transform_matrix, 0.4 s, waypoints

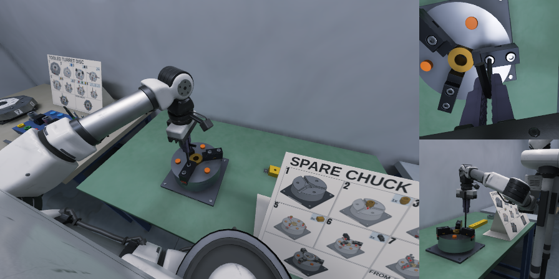R 527 219 256, 0 0 -100, -100 -6 0, 8. Base. Camera 247 29 613, 67 25 -70, 35 -94 0
matrix: 0.058 -0.998 0.001 0.527 -0.998 -0.058 -0.002 0.219 0.002 -0.001 -1.000 0.256; gripper: 0.008
base: 0.000 0.000 0.000

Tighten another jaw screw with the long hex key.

matrix: -0.779 -0.628 0.000 0.523 -0.628 0.779 0.007 0.222 -0.005 0.005 -1.000 0.255; gripper: 0.000
